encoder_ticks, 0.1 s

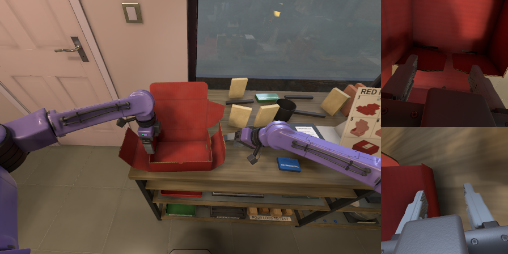R joints 82 66 84 111 -82 -40 61, 552 -172 853, 44 54 -72, 2 -80 -59, 57. L joints 100 38 75 94 -55 -96 -10, 535 156 869, 2 1 -100, -100 4 -2, 79. Torso joints 679. Base. Head 0 47. Camera 127 -1 1395, 68 0 -73, 0 -100 0
2981,2798,3003,3311,1115,1589,2742,57,3184,2485,2896,3113,1422,960,1940,79,679,0,0,2048,2049,2583

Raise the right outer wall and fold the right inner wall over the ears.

3023,2710,2990,3324,1036,1573,2902,50,3172,2480,2896,3099,1425,963,1927,80,679,0,0,2048,2049,2583
